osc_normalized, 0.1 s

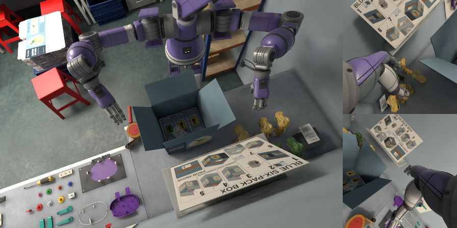R 468 -372 1315, 17 0 -99, 81 57 14, 96, tips 15 -36 106, 21 130 107, 4 130 109, -13 131 104. L 454 278 1216, 5 6 -100, -100 3 -5, 72, tips 15 -4 124, 21 -91 126, 4 -90 126, -13 -91 122. Base. Camera 809 -83 2097, -34 -4 -94, 8 99 -8

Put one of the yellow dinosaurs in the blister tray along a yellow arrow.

[0.000, 0.000, 0.000, 0.000, 0.000, 0.000, -1.00, 0.000, 0.000, 0.000, 0.000, 0.000, 0.000, 0.000, 0.000, 0.000, 0.000, 0.000, 0.000, 0.035, 0.008, -0.143, 0.049, -0.011, -0.181, -0.63, 0.000, 0.000, 0.000, 0.000, 0.000, 0.000, 0.000, 0.000, 0.000, 0.000, 0.000, 0.000, 0.000, 0.000, 0.000]
